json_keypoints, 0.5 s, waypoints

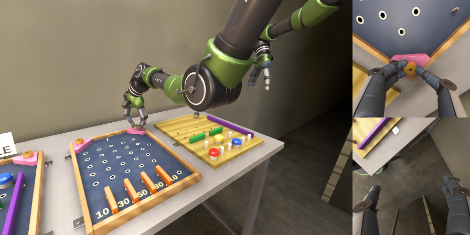R 686 -51 185, 0 0 -100, 100 0 0, 126, tips 0 -75 146, 12 74 147, -12 74 147. L 561 556 36, 0 -1 -100, 39 92 0, 14, tips 0 16 144, 12 -15 146, -12 -15 146. Base. Camera -129 412 336, 93 -5 -36, -5 -100 0
{"right": {"points": [686.7, -51.0, 305.0, 613.3, -51.3, 185.3, 759.4, -51.3, 184.8], "thumb": [0.0, -74.8, 145.6], "index": [11.5, 73.6, 146.7], "middle": [-11.5, 73.6, 146.7]}, "left": {"points": [560.8, 556.5, 156.2, 567.8, 571.4, 36.2, 554.6, 540.1, 36.3], "thumb": [0.0, 16.1, 144.4], "index": [11.5, -15.1, 145.9], "middle": [-11.5, -14.8, 146.0]}, "base": [0.0, 0.0, 0.000]}

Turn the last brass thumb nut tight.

{"right": {"points": [686.4, -51.0, 305.2, 613.0, -51.2, 185.4, 759.1, -51.2, 184.9]}, "left": {"points": [560.7, 555.3, 157.8, 569.2, 573.7, 37.8, 553.0, 536.0, 37.9], "thumb": [0.0, 20.5, 144.7], "index": [11.5, -19.5, 146.2], "middle": [-11.5, -19.4, 146.3]}}
